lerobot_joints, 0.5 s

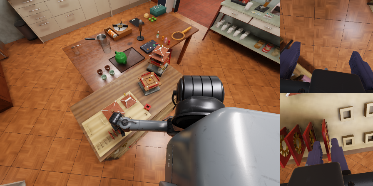R joints -11 -1 -4 95 22 -84 23, 355 -238 883, 0 0 -100, -65 -76 0, 20. L joints -1 -4 43 111 -7 -107 -36, 320 480 1028, 0 0 -100, 0 -100 0, 94. Torso joints 656. Base. Head -80 60. Camera 172 -65 1772, 9 -49 -87, -98 -18 0
{"right_j1.pos": -11.3, "right_j2.pos": -1.2, "right_j3.pos": -4.3, "right_j4.pos": 95.4, "right_j5.pos": 21.5, "right_j6.pos": -84.1, "right_j7.pos": 23.3, "right_grip.pos": 21, "left_j1.pos": -1.0, "left_j2.pos": -3.9, "left_j3.pos": 42.9, "left_j4.pos": 110.8, "left_j5.pos": -7.4, "left_j6.pos": -107.5, "left_j7.pos": -35.9, "left_grip.pos": 100, "t1.pos": 655.6, "forward.pos": 0.0, "left.pos": 0.0, "turn_left.pos": 0.0, "pan.pos": -79.6, "tilt.pos": 60.1}

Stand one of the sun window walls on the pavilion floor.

{"right_j1.pos": -11.2, "right_j2.pos": -2.5, "right_j3.pos": -2.9, "right_j4.pos": 93.2, "right_j5.pos": 20.6, "right_j6.pos": -81.3, "right_j7.pos": 22.5, "right_grip.pos": 21, "left_j1.pos": -1.0, "left_j2.pos": -3.9, "left_j3.pos": 42.8, "left_j4.pos": 110.8, "left_j5.pos": -7.4, "left_j6.pos": -107.5, "left_j7.pos": -35.9, "left_grip.pos": 100, "t1.pos": 655.6, "forward.pos": 0.1, "left.pos": 0.1, "turn_left.pos": 0.0, "pan.pos": -79.5, "tilt.pos": 60.1}
